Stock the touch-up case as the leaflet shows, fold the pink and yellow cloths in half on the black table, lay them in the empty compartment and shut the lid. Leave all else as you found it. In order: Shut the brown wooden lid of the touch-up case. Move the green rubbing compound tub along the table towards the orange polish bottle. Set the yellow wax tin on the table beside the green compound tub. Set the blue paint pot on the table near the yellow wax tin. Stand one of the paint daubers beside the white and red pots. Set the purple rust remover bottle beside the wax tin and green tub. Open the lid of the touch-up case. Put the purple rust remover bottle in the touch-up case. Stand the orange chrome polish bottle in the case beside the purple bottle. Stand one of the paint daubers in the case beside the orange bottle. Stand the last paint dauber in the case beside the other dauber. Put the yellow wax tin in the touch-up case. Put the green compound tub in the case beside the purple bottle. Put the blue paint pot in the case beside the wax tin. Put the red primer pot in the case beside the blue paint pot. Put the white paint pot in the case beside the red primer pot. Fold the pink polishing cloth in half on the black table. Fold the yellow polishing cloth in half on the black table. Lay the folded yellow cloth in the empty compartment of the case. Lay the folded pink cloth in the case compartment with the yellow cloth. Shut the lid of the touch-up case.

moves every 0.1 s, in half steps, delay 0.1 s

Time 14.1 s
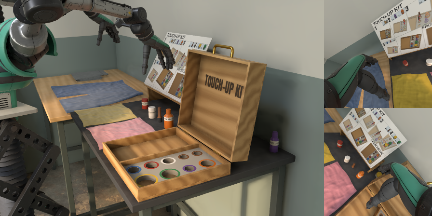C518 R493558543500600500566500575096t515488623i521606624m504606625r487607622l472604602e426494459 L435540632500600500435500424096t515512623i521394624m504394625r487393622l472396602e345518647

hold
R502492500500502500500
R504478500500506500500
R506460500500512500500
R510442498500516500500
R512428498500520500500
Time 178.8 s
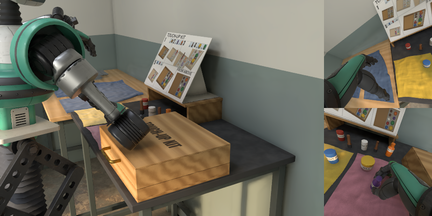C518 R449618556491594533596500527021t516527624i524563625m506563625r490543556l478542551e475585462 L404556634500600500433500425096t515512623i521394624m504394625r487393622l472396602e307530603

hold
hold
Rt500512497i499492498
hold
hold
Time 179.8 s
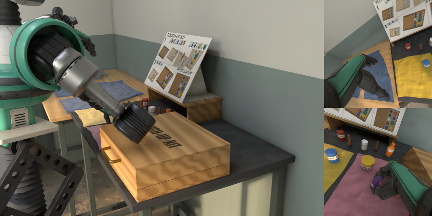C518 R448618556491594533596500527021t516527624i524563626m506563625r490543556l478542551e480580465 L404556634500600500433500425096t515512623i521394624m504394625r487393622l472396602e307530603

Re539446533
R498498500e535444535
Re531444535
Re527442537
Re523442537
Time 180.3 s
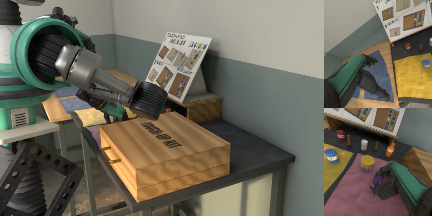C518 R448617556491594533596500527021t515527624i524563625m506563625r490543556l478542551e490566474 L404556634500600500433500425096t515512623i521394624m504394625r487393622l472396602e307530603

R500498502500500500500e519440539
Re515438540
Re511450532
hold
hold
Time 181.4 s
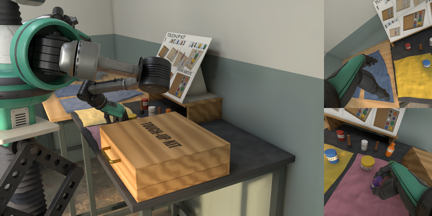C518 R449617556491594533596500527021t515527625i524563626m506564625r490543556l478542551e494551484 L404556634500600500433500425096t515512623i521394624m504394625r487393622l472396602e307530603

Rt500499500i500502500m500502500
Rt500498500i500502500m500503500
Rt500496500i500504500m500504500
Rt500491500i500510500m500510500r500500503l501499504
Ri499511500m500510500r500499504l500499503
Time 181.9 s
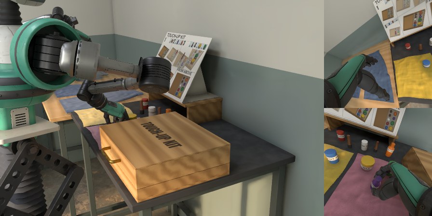C518 R449617556491594533596500527028t515523625i524567626m506567625r490543556l478542551e494551484 L404556634500600500433500425096t515512623i521394624m504394625r487393622l472396602e307530603

Rt500495500r500498507l501498506
Rt500499500l500499503
Rr500501503l500500503
Rr500500502l500500502
hold
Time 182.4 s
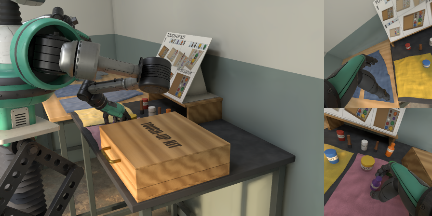C518 R449617556491594533596500527046t515516625i523577626m507577625r490542564l478540558e494551484 L404556634500600500433500425096t515512623i521394624m504394625r487393622l472396602e307530603

Rl501500501
Rr500499501l501500501
hold
Rr500500501
R500492500e496514486 L500492500
R500478500e487534462 L500478498e502492500
R500462500502500500500e476540445 L498460498e504482498
R502450498e468532443 L498448498e504472498
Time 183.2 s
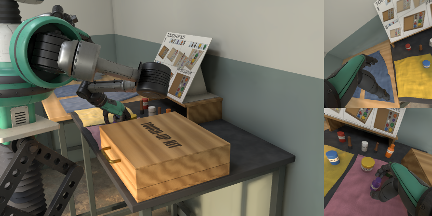C518 R449614556491594532596500527046t515516625i523577626m507577625r490540566l479539559e493554481 L404553634500600500433500425096t515512623i521394624m504394625r487393622l472396602e307529603

R500448498e465520451 L498446498e506468498
R500452498e467508461 L500452498e506468498
R500460500e469498469 L500460502e502466498
R500460500e469494473 L502460502e502464498
R500460500500500500500e467496473 L502460500e502466498
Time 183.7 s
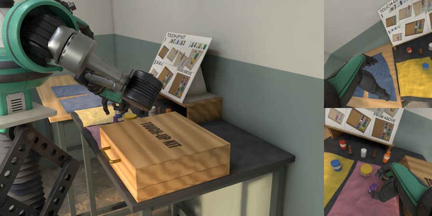C518 R449602556491594533596500527046t515516625i523577626m507577625r490540566l479539559e485558469 L404540634500600500433500425096t515512623i521394624m504394625r487393622l472396602e308521602

R500460498e463498473 L500460500e502466498
R500462498e457502471 L500462500e502468498
R500470500e449506468 L500470500e500468496
R500486500e445516470 L502484500e500478496
Re461518479 Le500492498
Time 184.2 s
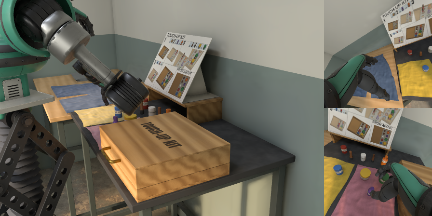C518 R449592556491594533596500527046t515516625i523577626m507577625r490540566l479539559e475558462 L404531634500600500433500425096t515512623i521394624m504394625r487393622l472396602e309512602

L500504500
R500500500500500500500
hold
hold
B501504500
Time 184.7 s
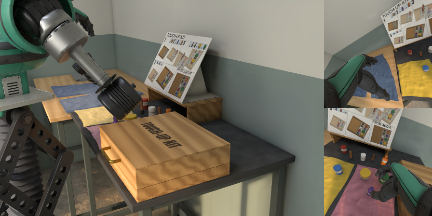C518 R449593556491594533596500527046t515516625i523577626m507577625r490540566l479539559e470560459 L404531634500600500433500425096t515512623i521394624m504394625r487393622l472396602e309511602

B502512500
B504523500
B505533500
B507543500
B508550500
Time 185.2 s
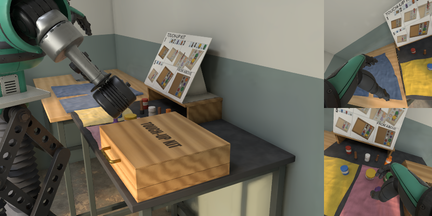C518 R443593563490594533596500527046t515516625i523577626m507577625r490540566l479539559e465560465 L398531641499600500433500425096t515512623i521394624m504394625r487393622l472396602e304511608

B509555500
R500498502 B509557500
B509558500
B509556500
L500498500 B509552500
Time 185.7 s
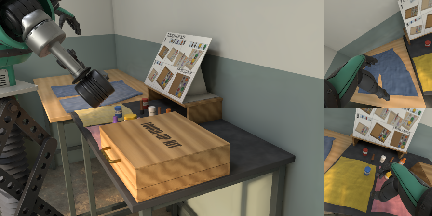C518 R424593587491594533596500527046t515516625i523577626m507577625r490540566l479539559e447560487 L379531665500600500433500425096t515512623i521394624m504394625r487393622l472396602e286511630

B508546500
B506538500
B504529500
B503518500
hold
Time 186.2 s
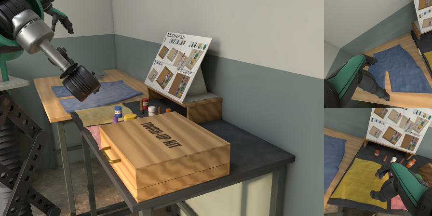C518 R410593603491594533596500527046t515516625i523577626m507577625r490540566l479539559e433560505 L366532682500600500433500425096t515512623i521394624m504394625r487393622l472396602e272511648

hold
hold
hold
hold
hold
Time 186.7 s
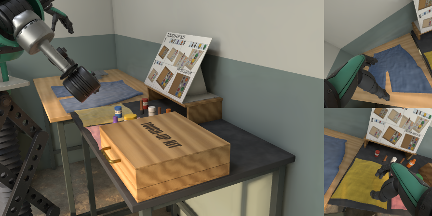C518 R411593603490594533596500527046t515516625i523577626m507577625r490540566l479539559e432560506 L366531681499600500433500425096t515512623i521394624m504394625r487393622l472396602e271511649

hold
hold
hold
R510492494t500504500i500496500m500497500
R522484491498500500500t500505500i500495500m500495500
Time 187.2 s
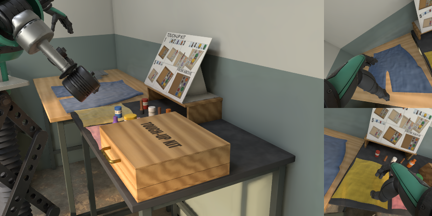C518 R410592603490594533596500527045t515517625i523577626m507577625r490540566l479539559e432560506 L366531681500600500433500425096t515512623i521394624m504394625r487393622l472396602e270511649

R536474485496500498500t500505500i500494500m500495500
R551466479494500498500t500505500i500495500m500495500
R561458474494500498500t500504499i500498499m500499499
R565454472494500498500t500508498i500496499m500497499r500500498l500500498
R561458476494500498500t500501500i500499500m500499500r500499500l500499500e531460475
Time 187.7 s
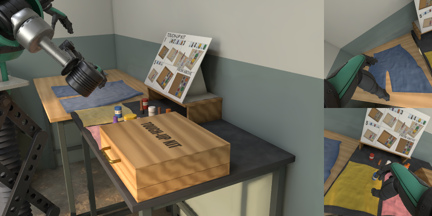C518 R422585598492595529596500527031t515524624i523570625m506571625r490540566l479539559e437555501 L366531681500600500433500425096t515512623i521394624m504394625r487393622l472396602e270511649

R553464480494500498500t500503500i500497500m500498500r500500499l501500500e527462481
R538474485t500506499i500496500m500496500r500500497l500501498
R524482491496500500500t500498500i500501500m500500501r500500501l500500501
R512492494r500500502
hold
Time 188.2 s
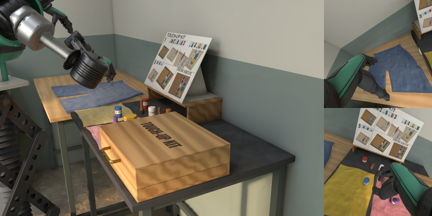C518 R433578594492597525596501527024t515528624i523567625m506568625r490540565l478539559e442547496 L366531681500600500433500425096t515512623i521394624m504394625r487393622l472396602e270511649

hold
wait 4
R496500502500498502500
R494500504498494504500e494510502
R492500504496490508500e488516502
R490500504496488512500e484520500
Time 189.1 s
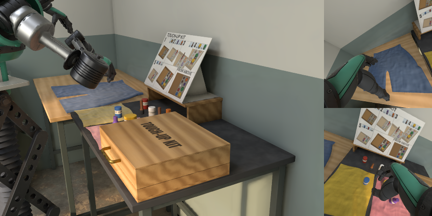C518 R432578594491597524596502529029t515525624i523569625m506569626r490540566l478539560e442548496 L366531681500600500433500425096t515512623i521394624m504394625r487393622l472396602e271511649

R488500506496484516500e482520499
R486500506495480518500e478524499
R486498506497478520500e474528497
R486496504499476522500e468532497
R490494500501472524500e464534493
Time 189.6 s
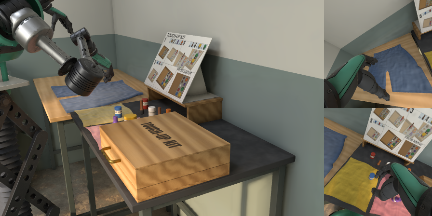C518 R428578595474595518589516543029t515525624i523569625m506569626r490540566l478539560e437553496 L366531681500600500433500425096t515512623i521394624m504394625r487393622l472396602e271511649

R494490498507470524500e458534491
R500490492511472524500e452536487
R506488486517472525500e446536482
R515488478523472525500e443534480
R523488469527476521500e437532476
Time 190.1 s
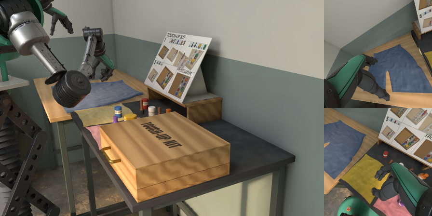C518 R427575594450585515570530565029t515525624i523569625m506569626r490540566l478539560e426562493 L366531681500600500433500425096t515512623i521394624m504394625r487393622l472396602e270511649

R533490457534480517500e431530472
R544492445538486513500e425526470
R552496430540492507500e423520466
R559500416542500501500e419514464
R563506400542506493500e417508462
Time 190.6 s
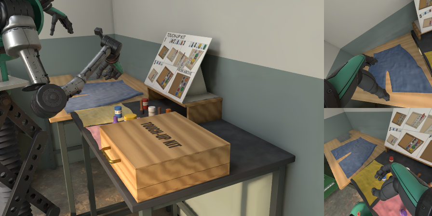C518 R436572582436570530556515582029t515525624i523569625m506569626r490540566l478539560e408570486 L366531681500600500433500425096t515512623i521394624m504394625r487393622l472396602e270511649

R563508384538514487500e415502461
R562508368535520481500e415494463
R556508354529524475500e415488463
R549506343523530469500e417482464
R541504335517532464500e419476466
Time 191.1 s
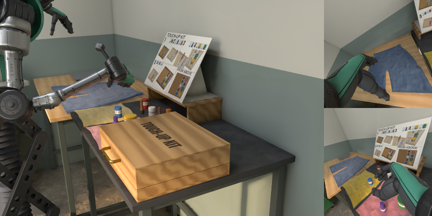C518 R452573552451563561566481573029t515525624i523569625m506569626r490540566l478539560e386569476 L366531681500600500433500425096t515512623i521394624m504394625r487393622l472396602e271511649

R531496331509534462500e423472470
R519488330501534462500e427468474
R507482336495534462500e433466476
R501474344491532462500e439466480
R492470356487530464500e444466482
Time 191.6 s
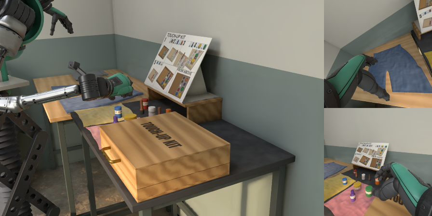C518 R461572509495568573573453549029t515525624i523569625m506569626r490540566l478539560e366562469 L366531681500600500433500425096t515512623i521394624m504394625r487393622l472396602e271511649

R488466372485526468500e450466487
R483464387485524472500e458470491
R483464405485520476500e466474493
R484470425487516482500e472478495
R488474444488512486500e482482495
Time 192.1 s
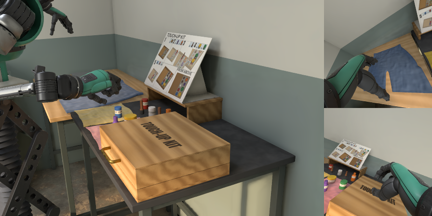C518 R459563476531573561568438539029t515525624i523569625m506569626r490540566l478539560e353554465 L366531681500600500433500425096t515512623i521394624m504394625r487393622l472396602e271511649

R491480464492508490500e488488498
R497490482
R500496494
hold
hold
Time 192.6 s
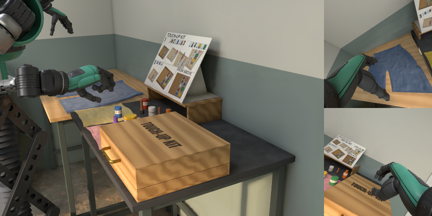C518 R457559467540574554566436539029t515525624i523569625m506569626r490540566l478539560e350551465 L366531681500600500433500425096t515512623i521394624m504394625r487393622l472396602e271511649

R500500502
hold
hold
R500500502
hold
R500500502
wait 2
R498510498t500501501m500498500
R496522498t500502500m500498499
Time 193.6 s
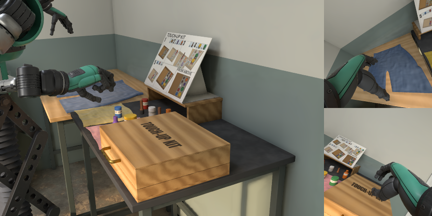C518 R457559467540574554566436539029t515525624i523569625m506569626r490540566l478539560e350551465 L366531681500600500433500425096t515512623i521394624m504394625r487393622l472396602e271511649

R492536496t500507499i500497500m500496499r500500498l501500498
R490548494t500501500i500501500m500499500r501500500l501500500e492498506
R488558492t500504500i500499500m500498500r500500499l500500499e486484494
R488564492t500498500i500499500m500501500r500500501l500500501e484476486
R488566492t500498500m500501500e488478486
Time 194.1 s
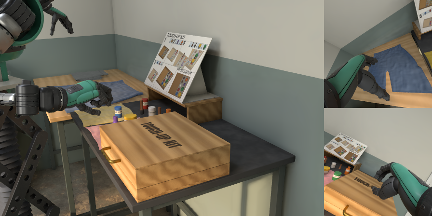C518 R455571466540574554566436539022t515529624i523568625m506566625r490540565l479539559e349551466 L366531681500600500433500425096t515512623i521394624m504394625r487393622l472396602e270511649

R488566490e494478484
R488566490e499480482
R486568492e503484482
R486568492e508500492
R488566492
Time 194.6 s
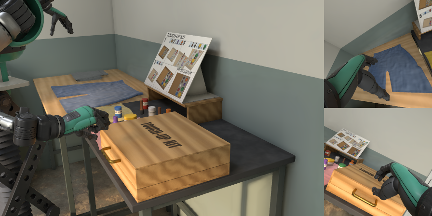C518 R451588463540574554566436539025t515527624i523567625m506567625r490540566l479539560e348546462 L366531681500600500433500425096t515512623i521394624m504394625r487393622l472396602e271512649

R492568496
R496566500
R504554508
R510538514
R512524514
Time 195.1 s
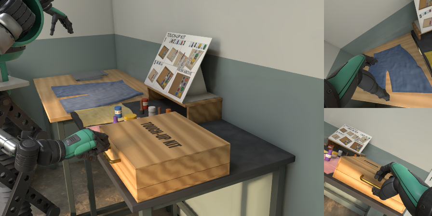C518 R450604464540574554566436539025t515527624i523567625m506567625r490540566l479539560e352552464 L366531681500600500433500425096t515512623i521394624m504394625r487393622l472396602e271512649

R508516510
R504508506
hold
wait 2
R500500500
hold
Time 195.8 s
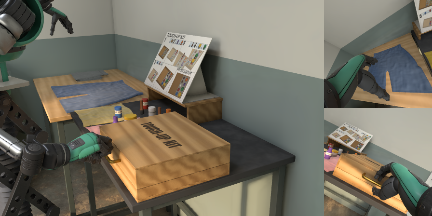C518 R452607465540574554566436539025t515527624i523567625m506567625r490540566l479539560e354554465 L366531681500600500433500425096t515512623i521394624m504394625r487393622l472396602e271512649

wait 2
R502500500
R504504504
R506506506
R506506508500500498500
R506506508
R506506508
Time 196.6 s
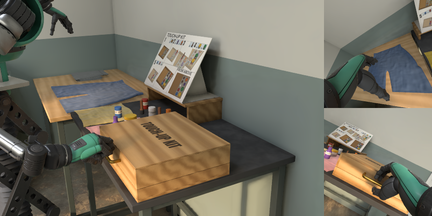C518 R453608466540574554566436539025t515527624i523567625m506567625r490540566l479539560e355555466 L366531681500600500433500425096t515512623i521394624m504394625r487393622l472396602e271512649

R506506508
R504506506
hold
hold
R504500502m500501501
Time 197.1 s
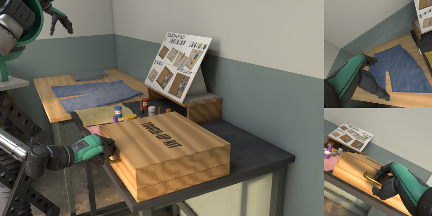C518 R453610468541574554565435539024t515527624i523567625m506566625r490540566l479539560e355556466 L366531681500600500433500425096t515512623i521394624m504394625r487393622l472396602e271512649

R504502502t500504500i500496500m500497501
R504502504500500502500m500497500
R504504506t500504500i500496500m500496500
R504504504t500504500i500496500m500496500
Ri500496500m500497501
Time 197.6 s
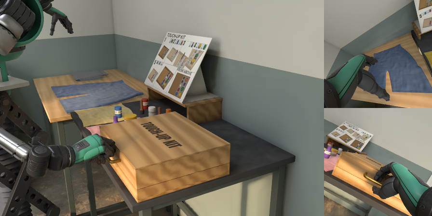C518 R454610469540574554566436539016t515531624i523563625m506561624r490540566l479539560e355556466 L366531681500600500433500425096t515512623i521394624m504394625r487393622l472396602e271512649

Rt500503500i500496500m500496501
Rt500504500i500496500m500496500
Ri500495500m500495500
Rt500504500i500495500m500495500
R500500500t500504500i500499500
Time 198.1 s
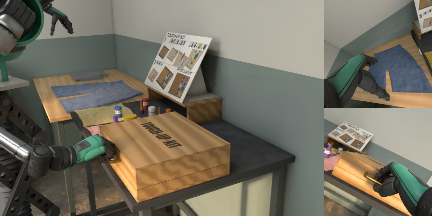C518 R454610469540574554566436539004t515536624i524557626m506554625r490540566l479539560e356556467 L366531681500600500433500425096t515512623i521394624m504394625r487393622l472396602e271512649

R500500500t500504501
Rt500504500i500501499
Rt500501499i500498499m500499499
Rt501510496i499493498m499495497r500500499l500500499
R500498500t501516493i498489497m499492496r500500497l501500497
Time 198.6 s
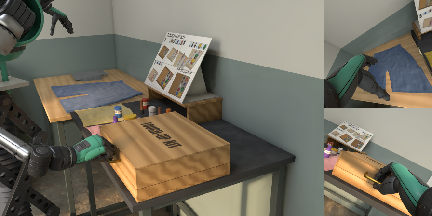C518 R454611469540574554566436539000t515540624i524557625m506550625r490540566l479539560e356556467 L366531681500600500433500425096t515512623i521394624m504394625r487393622l472396602e271512649

R498492502t501515494i498491497
R496484502498500502500t501516493i498491496m500493496r500500497l501501497
R498472502496500504500t502520491i497489495m499492495r500500497l501500497
R500462504496500506500t503523489i497488495m499491494r500500497l500500498
R502450504496500508500t503526487i497486494m499489493r500500497l500500498
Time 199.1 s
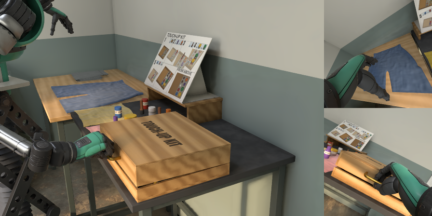C518 R455608469539576552568438540000t515542623i523554625m505547623r490540561l479539555e354555466 L366531681499600500433500425096t515512623i521394624m504394625r487393622l472396602e271512649

R506442504496500508500t504528486i497484493m501490494r500500497l500500498
R510436506494500508500t504528485i496482492m501490494l500501498
R512434508494500510500r500501498l500501498e487456470
R514432512494500510500e493458470
R514432514494500510500i493482491m499490493l500501499e496476484
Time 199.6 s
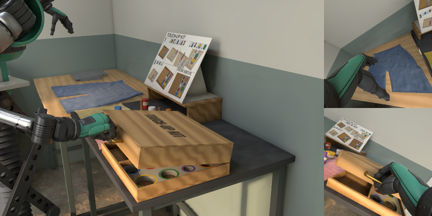C518 R458594470533581548573446542000t517545622i527554625m506544622r491540558l479540552e351547461 L366531681499600500433500425096t515512623i521394624m504394625r487393622l472396602e271512649

R516432514494500510500r499501499e502494494
R518434515494500510500e510504496
R520434515492498510500e518508495
R524434515492498510500i494482492m499491495r500502499l500501499e524510493
R526436517494500510500e532514493
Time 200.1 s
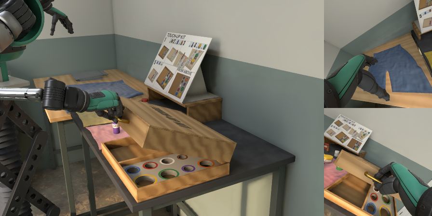C518 R463579473525587543578456545000t517546622i525554625m505543621r490541557l478541551e353545458 L366531681499600500433500425096t515512623i521394624m504394625r487393622l472396602e271511649

R528438517494500510500e538516493
R530438517494500508500e546512487
R533438519494500508500t502526486i496481491m499490493e553506484
R535442519492500510500e560512488
R535442519492500510500e568514492
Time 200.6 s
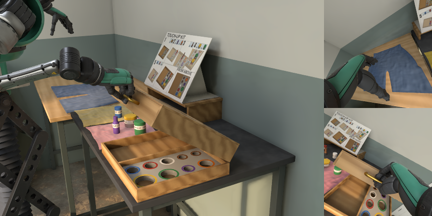C518 R472565478516591538581466547000t516546622i523554625m505543621r490543556l478542550e363548455 L366531681499600500433500425096t515512623i521394624m504394625r487393622l472396602e271512649

R537442519e564504488
R539442519
R541446519t501525487
R541448519500502496500
R541450519502502494500
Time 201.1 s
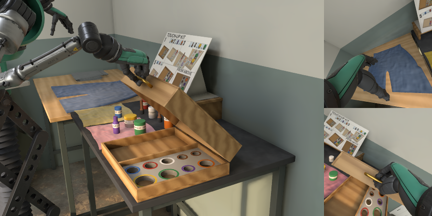C518 R482554483512593535582471549000t516546622i523554625m505543621r490543556l478542550e379548451 L366531681499600500433500425096t515512623i521394624m504394625r487393622l472396602e270511649

R543452521502500494500
R545452521502500494500
R547454521502500494500
R547456521502500494500
R549458521502502494500
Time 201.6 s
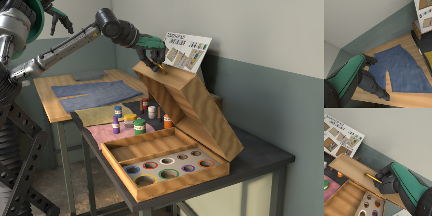C518 R495545489515592536582468548000t516547622i523554625m505543621r490543556l478542550e392544449 L366531681499600500433500425096t515512623i521394624m504394625r487393622l472396602e270511649

R551460524502502492500t500523488m499490493
R551460524
R551462524502500492500
R553462524e550474503
R553464524504502492500e548472503
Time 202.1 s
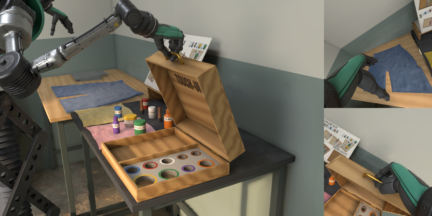C518 R509539495518591537581465548000t516546622i523553625m505543621r490543556l478542550e406540449 L366531681499600500433500425096t515512623i521394624m504394625r487393622l472396602e270511649

R553466524
R553470526502500492500
R555470526502500492500
R555472528
R555474528504502492500
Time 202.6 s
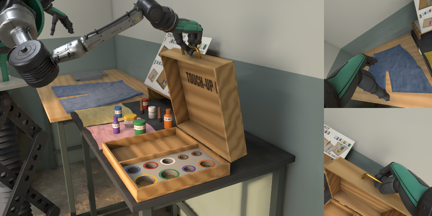C518 R523536502521590538580462547000t516546622i523553625m505542621r490543556l478542550e418533451 L366531681499600500433500425096t515512623i521394624m504394625r487393622l472396602e271511649

R555476530
R555478530504500492500
R555482530502500492500
R553486530502500492500t499524487m499490493
R551488528
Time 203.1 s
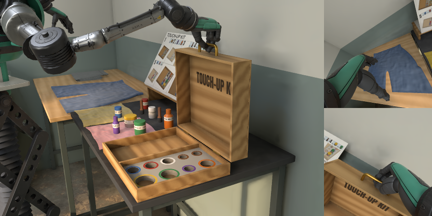C518 R539536509524589539579459546000t516546622i523553625m505542621r490543556l478542550e430526456 L366531681499600500433500425096t515512623i521394624m504394625r487393622l472396602e271511649

R545490525502500494500
R537492521
R530494517502502496500
R520492513
R510490508
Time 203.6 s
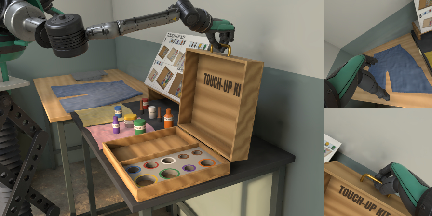C518 R550538514527588540578456545000t516545623i523552625m505541621r490543556l478542550e438517461 L366531681499600500433500425096t515512623i521394624m504394625r487393622l472396602e271511649

R504488504500500498500
hold
hold
R496486500
R496494502t498520491i498488494m499493495
Rt499507497i499496498m500498498
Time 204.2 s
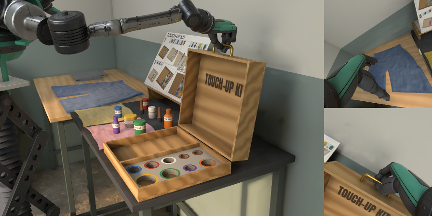C518 R551538515527587540577455545000t516545623i523552625m505541621r490543556l478542550e440515462 L366531681499600500433500425096t515512623i521394624m504394625r487393622l472396602e271511649

R496494502t500499500i499500500m500501500
Rt500499500i499501500m500501500
Rt499499500i500502500m500502500
R494494500t499500499i500502500m500503500
Rt499496500i500506500m500509501r500499501l500499501
